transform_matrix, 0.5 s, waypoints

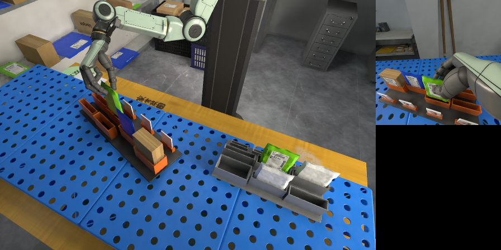R 554 -345 269, 28 51 -81, 87 -49 0, 16, tips 20 40 148, 31 75 150, 9 75 149, -13 52 68. Camera 1048 94 774, -62 -18 -76, -29 96 1
matrix: 0.399 0.872 0.283 0.554 0.708 -0.490 0.510 -0.345 0.583 -0.003 -0.813 0.269; gripper: 0.016; thumb: 0.020 0.040 0.148; index: 0.031 0.075 0.150; middle: 0.009 0.075 0.149; ring: -0.013 0.052 0.068

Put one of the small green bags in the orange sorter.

matrix: 0.399 0.872 0.284 0.554 0.708 -0.490 0.509 -0.345 0.583 -0.002 -0.813 0.263; gripper: 0.002; thumb: 0.022 0.062 0.140; index: 0.029 0.063 0.146; middle: 0.008 0.065 0.145
